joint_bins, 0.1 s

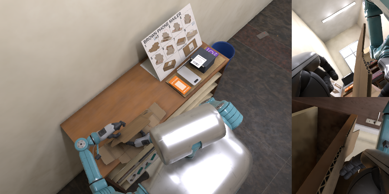R joints 28 27 -81 116 -35 -49 0, 389 22 10, 87 -3 -48, 7 99 8, 74, tips 8 3 124, 17 91 125, 4 92 125. L joints 33 19 -23 79 111 -84 -72, 417 51 98, -25 -71 -66, -1 68 -73, 30, tips 16 -16 107, 16 -78 108, 6 -44 74. Torso joints 333. Base. Camera -9 198 1223, 38 -29 -88, -69 -72 -6

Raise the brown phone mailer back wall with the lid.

128 128 128 128 128 128 128 197 128 128 128 128 128 128 128 128 128 128 127 128 122 127 128 123 78 128 128 128 128 128 128 128 128 128 128 128 128 128
